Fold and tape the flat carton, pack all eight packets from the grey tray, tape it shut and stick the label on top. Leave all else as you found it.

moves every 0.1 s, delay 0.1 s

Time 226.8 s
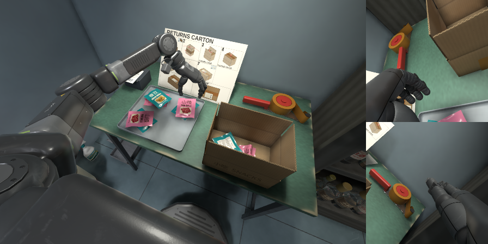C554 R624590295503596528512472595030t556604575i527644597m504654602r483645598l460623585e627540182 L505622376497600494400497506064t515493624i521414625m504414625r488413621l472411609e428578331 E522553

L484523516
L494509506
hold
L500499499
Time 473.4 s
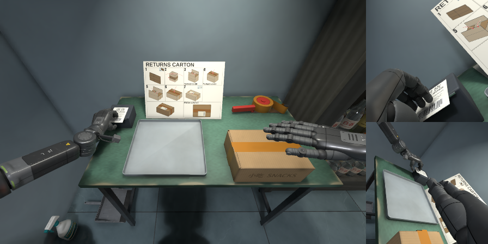C544 R572588306471594518420466549029t555604575i527643597m504654602r482645598l460623585e636544217 L417632389501577564499564423034t515477624i521429625m504429626r488428621l472426609e380584275 E503541

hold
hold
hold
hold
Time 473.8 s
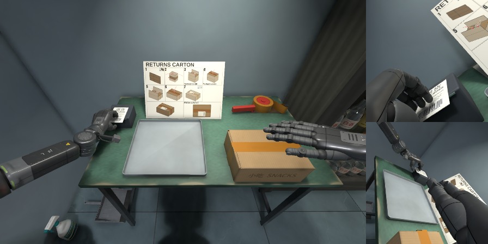C544 R572588306471594518420466549029t555604575i527643597m504654602r482645598l460623585e636544217 L417632389501577564499564423034t515477624i521429625m504429626r488428621l472426609e380584275 E503541

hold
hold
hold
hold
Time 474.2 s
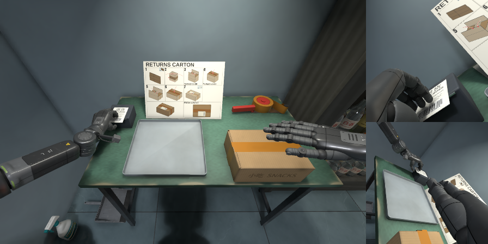C544 R572588306471594518420466549029t555604575i527643597m504654602r482645598l460623585e636544217 L417632389501577564499564423034t515477624i521429625m504429626r488428621l472426609e380584275 E503541

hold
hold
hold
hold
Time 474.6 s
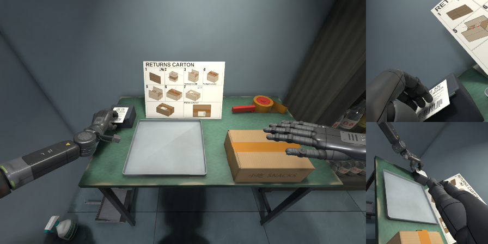C544 R572588306471594518420466549029t555604575i527643597m504654602r482645598l460623585e636544217 L417632389501577564499564423034t515477624i521429625m504429626r488428621l472426609e380584275 E503541

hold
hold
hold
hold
